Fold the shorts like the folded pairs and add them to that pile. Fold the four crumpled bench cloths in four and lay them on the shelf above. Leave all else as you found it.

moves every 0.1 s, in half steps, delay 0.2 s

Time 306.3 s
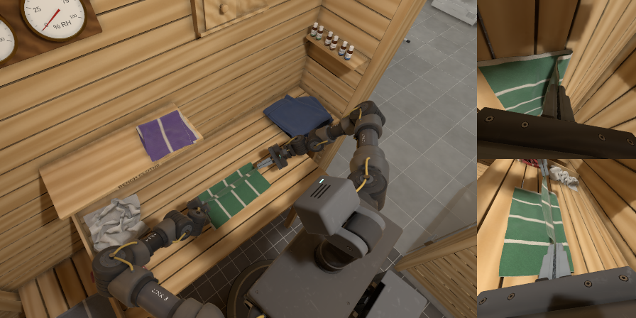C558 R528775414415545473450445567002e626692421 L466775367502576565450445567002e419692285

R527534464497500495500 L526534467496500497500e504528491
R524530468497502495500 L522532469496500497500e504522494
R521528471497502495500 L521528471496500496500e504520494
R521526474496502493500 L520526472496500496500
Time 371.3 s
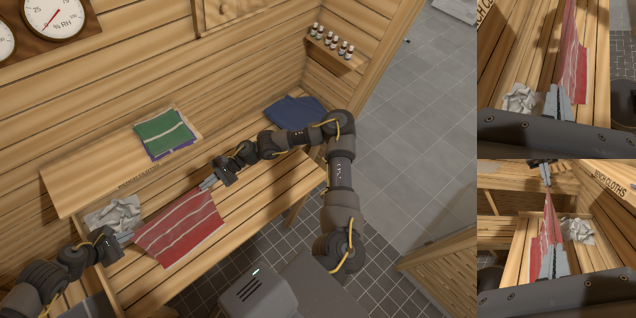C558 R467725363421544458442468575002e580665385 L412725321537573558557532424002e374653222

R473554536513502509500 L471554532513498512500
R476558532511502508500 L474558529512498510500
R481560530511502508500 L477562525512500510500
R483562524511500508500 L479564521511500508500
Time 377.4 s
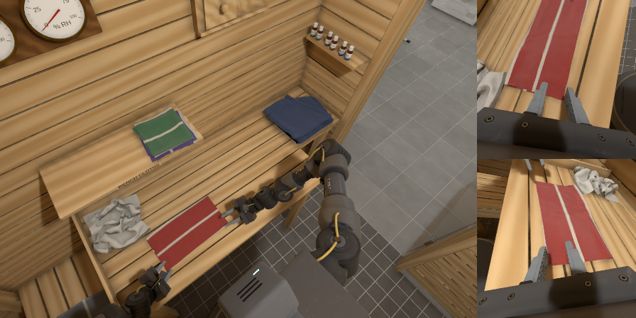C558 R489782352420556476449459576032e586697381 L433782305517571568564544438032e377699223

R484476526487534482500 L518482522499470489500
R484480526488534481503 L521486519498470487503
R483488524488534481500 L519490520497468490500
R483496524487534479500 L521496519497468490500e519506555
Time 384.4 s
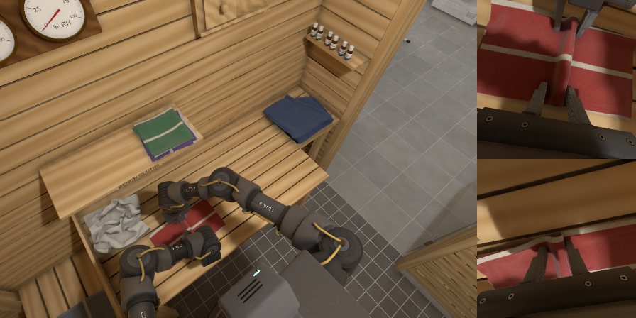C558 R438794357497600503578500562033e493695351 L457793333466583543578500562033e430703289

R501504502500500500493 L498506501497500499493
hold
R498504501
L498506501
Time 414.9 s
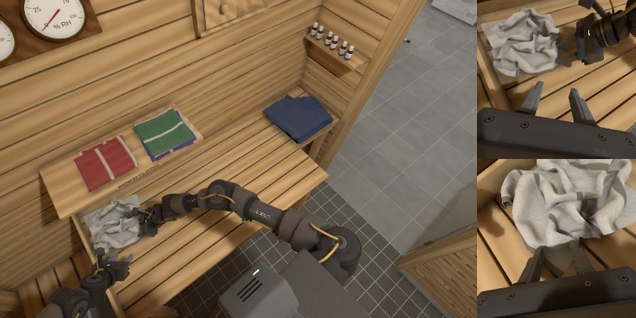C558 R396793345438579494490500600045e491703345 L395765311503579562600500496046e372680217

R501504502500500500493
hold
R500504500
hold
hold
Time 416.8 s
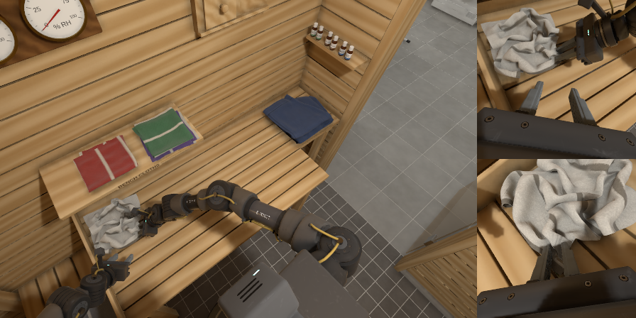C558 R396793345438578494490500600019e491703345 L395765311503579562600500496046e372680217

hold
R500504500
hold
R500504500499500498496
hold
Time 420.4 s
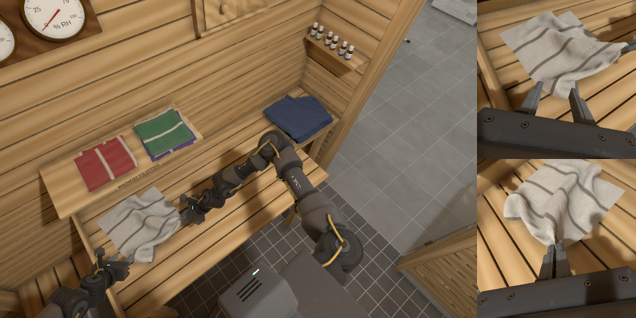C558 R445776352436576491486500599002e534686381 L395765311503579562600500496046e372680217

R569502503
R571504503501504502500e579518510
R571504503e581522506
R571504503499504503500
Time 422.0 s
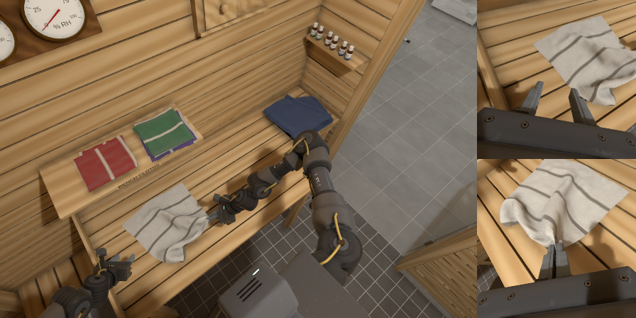C558 R473778353433574494490500600002e566691385 L399766310500579561600499501046e372681217

L575522494498464501500
L573524499497464499500
L572526504497462499500
L572528509497462499500
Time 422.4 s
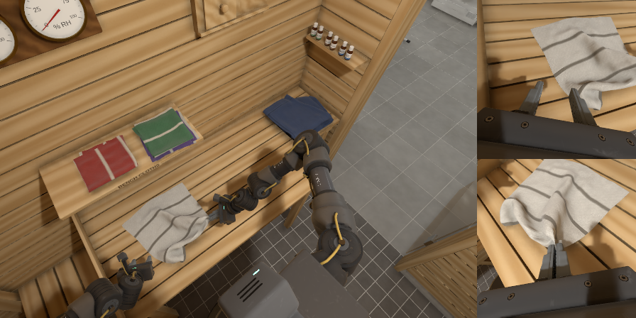C558 R473777353433574494490500600002e566691385 L413769308485580559597500525046e375684230

L570528514498464501500e598526668
L570532519498464501497e625522670
L564534521498464501497e641504660
L561534523498464501500e650492639
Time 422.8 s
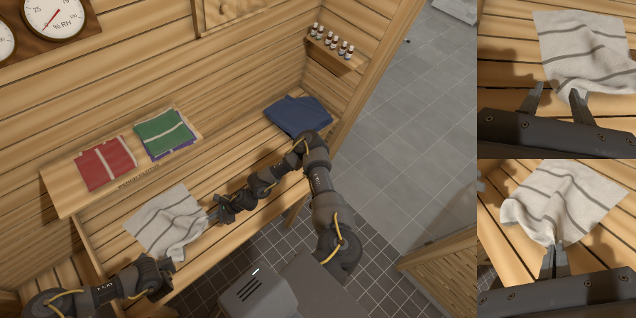C558 R473778353433574494490500600002e566691385 L428775310473580553588499547046e388689258

L559536524498464501500e646492612
L555534526498468501500e632496584
L536522518498478501500e585496549
L514510506
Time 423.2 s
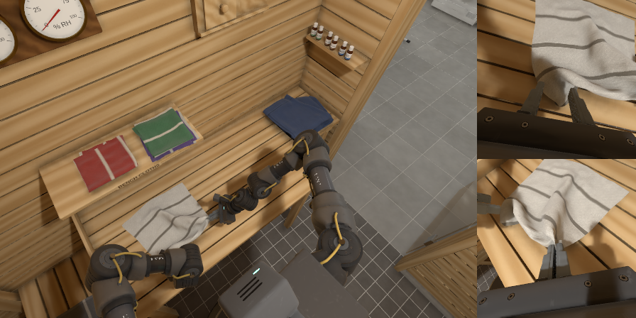C558 R473778353433574494490500600002e566691385 L440782315461581545575499566043e416689285

hold
hold
hold
hold
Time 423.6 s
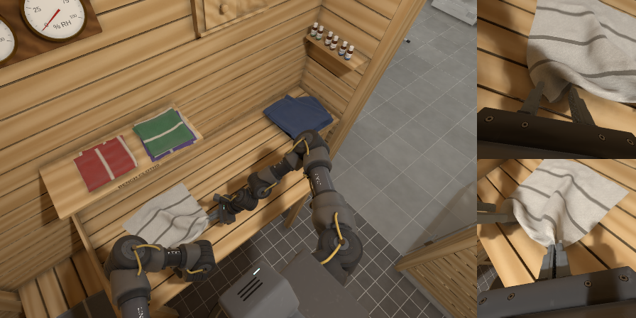C558 R473778353433574494490500600002e566691385 L443784316458581541570500571043e427689291

hold
hold
hold
L498510501
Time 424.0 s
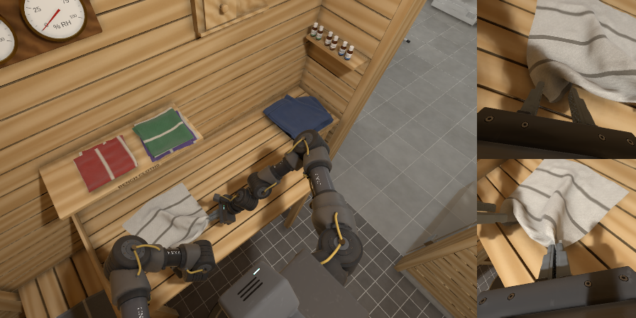C558 R474778353433574493490500600002e566691385 L444784316458581541570500571043e427689291

L497520504500500500497
L497528504
L499528503
L499524503
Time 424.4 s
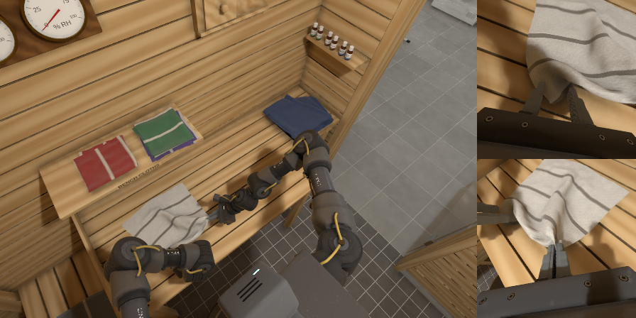C558 R474778353433574494490500600002e566691385 L443787317458581541570500571040e427690291

L497520504
L498520501
L498520501
L498512501
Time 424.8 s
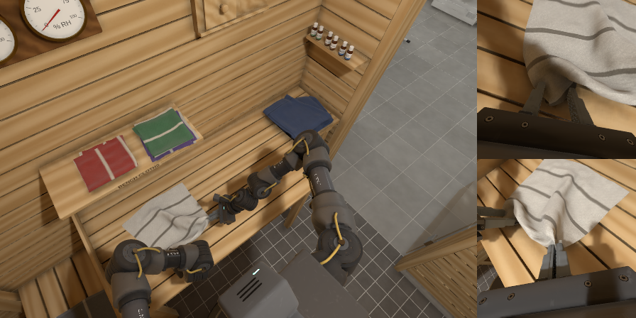C558 R473778353433574494490500600002e566691385 L443792317458581541570500571040e426694290

hold
L498508501499500498493
hold
hold
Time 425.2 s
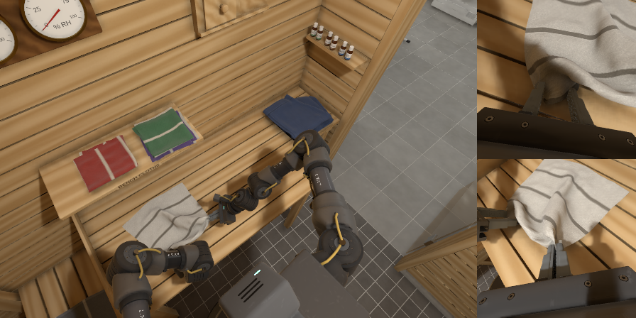C558 R474777353433574494490500600002e566691385 L443793318458581541570500571040e426696289

hold
L500508500501500497494
hold
L501508502501500497494
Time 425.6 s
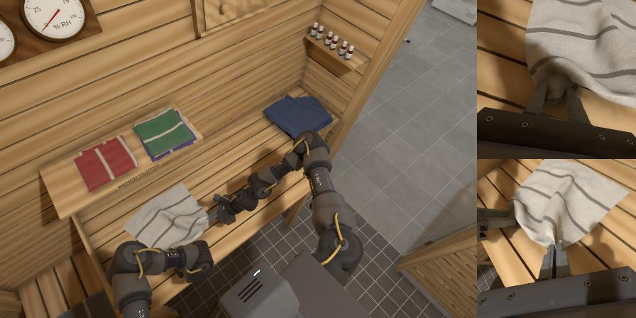C558 R474778353433574494490500600002e566691385 L442793318458581541570501571028e426695289

hold
L501506502499500498494
hold
L499506503501500497493
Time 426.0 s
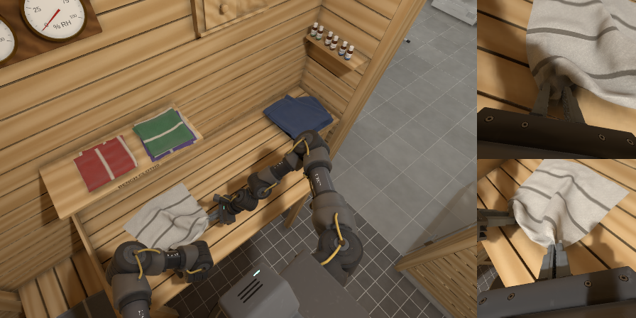C558 R474777353433574494490500600002e566691385 L442793317458581541570500571017e426696289

hold
L499506503499500498496
hold
hold
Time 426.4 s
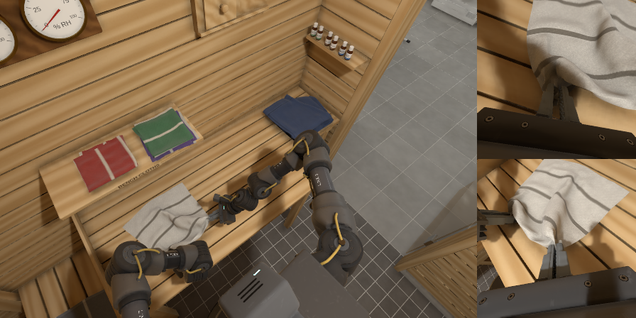C558 R474777353433574494490500600002e566691385 L442793318458581541570500571007e426695289

hold
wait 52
R502496499499502498500 L499490498499508498500
R505490497 L498474496499518498500
R507484496501504497500 L496460496499524498495
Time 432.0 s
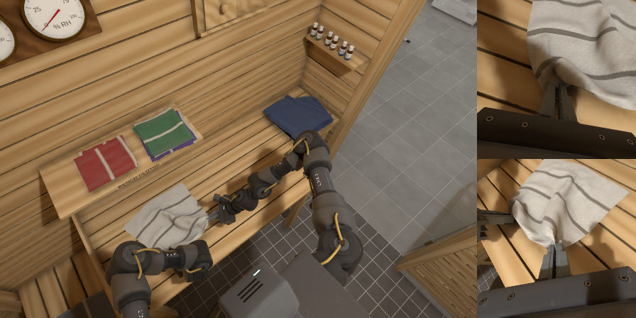C558 R474777353433574494490500600002e566691385 L442793318458581541570500571007e426695289

R506482495502504495500 L496454493498526496500
R507480492501504493500 L495452489496528497500e441452476
R507480492500502491500 L491450491494530496500e428458460
R509478491501502488500 L488450490494532496500e423460449
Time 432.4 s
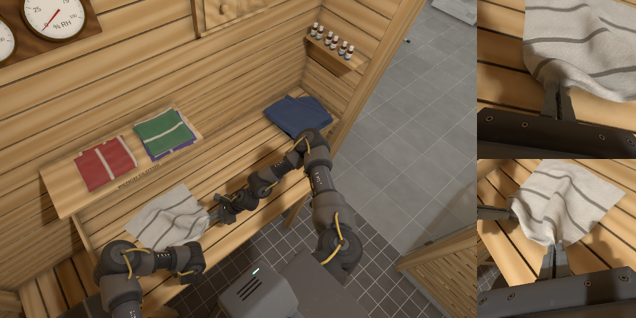C558 R475775352435576495493500600002e566689386 L442786317465582546580500560004e419688288

R511476490501504488500 L486448489494534496500
R510474488501504488500 L487450487496534497500
R512472487501504488500 L486448485496534497500
R512470487501504488500 L485450483495534498500
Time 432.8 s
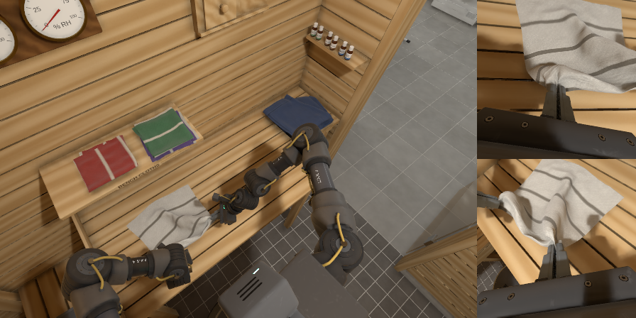C558 R477771350440580497495500600002e563683386 L440776315477585548591501542003e405679279

R512470487501504488500 L483454484494532496500
R508480494 L487470488496522497500
hold
hold
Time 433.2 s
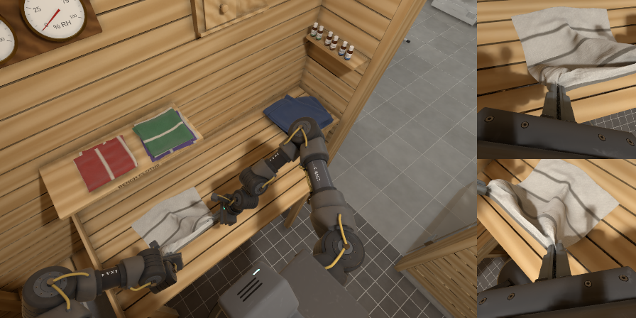C558 R479765348446584498497500600002e558675387 L437767312489586549598500521003e392671266

hold
hold
hold
hold
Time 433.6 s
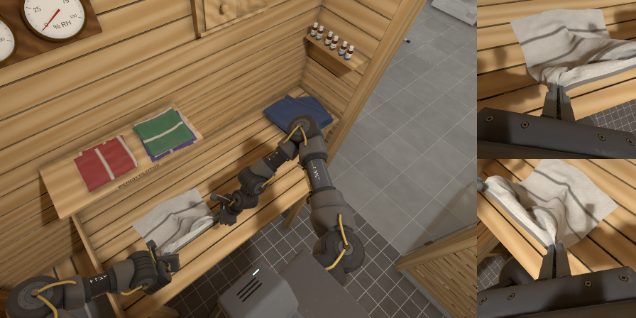C558 R479764348447585499498500600002e557674387 L436765312493586550599499516003e389670263

R504474494500502496500 L496476493496508502500
R506450490500506491500e466432495 L495448489492518502500e494436483
R509432487500508487500 L493430486489524501500e491420473
R511432486502508486500 L494428483489524501500e490426467
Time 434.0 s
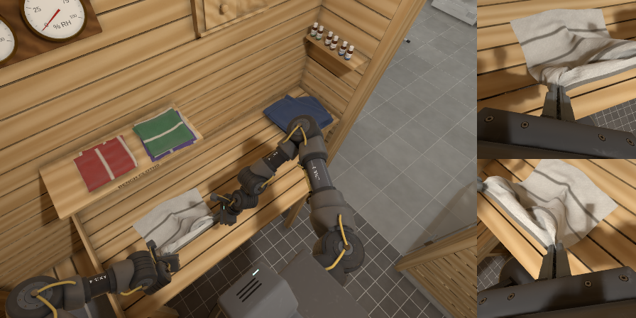C558 R479762347447585498498501600002e556672387 L436763311493587549599499514003e389668262

R511430486502508486500 L496428482487524502500e492430466
R512432487502508486500 L496430482487524502500e496430466
R513430491501506484500 L496430482487524502500
R515430490501506484500 L496430482488522504500
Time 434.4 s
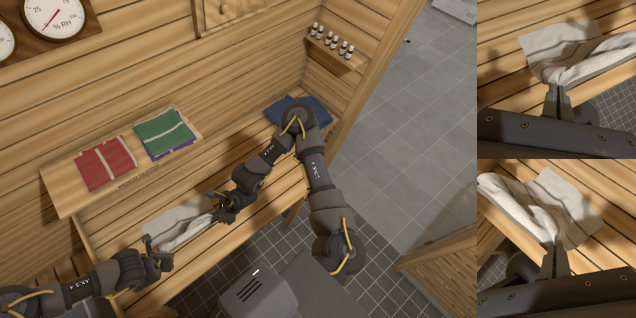C558 R480749344454589501503501600002e548655384 L436749309501589545600499498003e387654256

R514434488502504486500 L495434480488516504500
R514440488503502487500 L492438479487512504500
R513442491501498488500 L493442481487506504500
R514442493500496487500 L493444481487504506500
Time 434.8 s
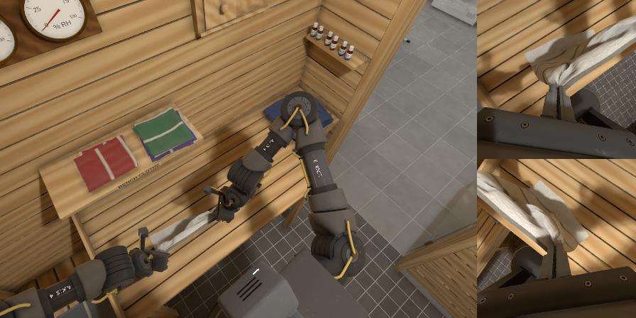C558 R482735341461592502507501600002e544638379 L437735307508592539598499483003e387641249

R515442495500496487500e512438470 L493444481487502506500e522438482
R514444493503496487500e511438468 L492444479487502506500
R516444492503494487500 L493444477487502506500
R516442492502494486500 L492444475487502506500
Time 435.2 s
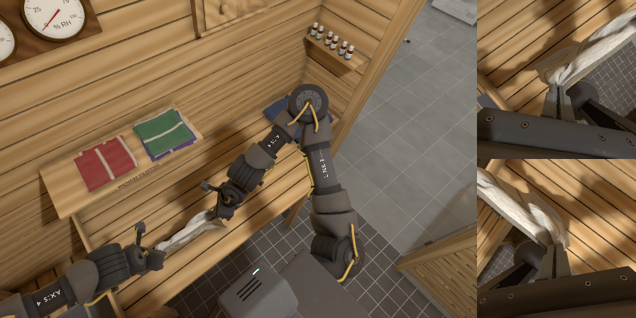C558 R483723339466594501506501600003e546627374 L437723304509594533598498478003e389631245

R517442494502496486500 L493444477487502506500
R516446496503496487500 L493448477486502507500
R515466499504496489500 L491468482
L489488487
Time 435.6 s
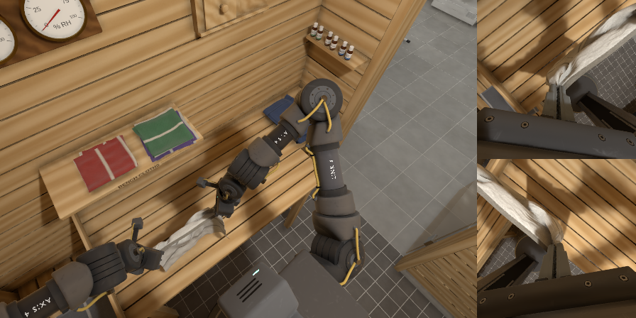C558 R484712336471596499502501600003e549617368 L438712301509596528597498475003e393622240

hold
hold
hold
hold
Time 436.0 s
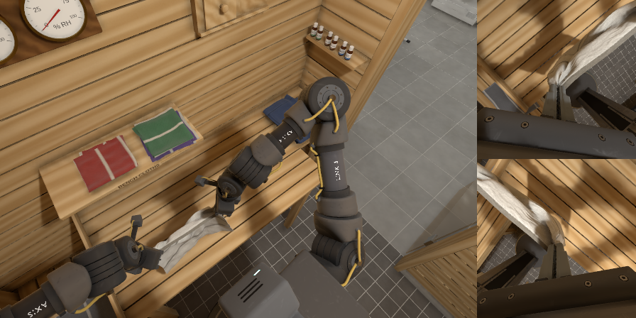C558 R484707335473596499501501600003e550614366 L439707300509596526597498474003e394619238

hold
hold
hold
hold
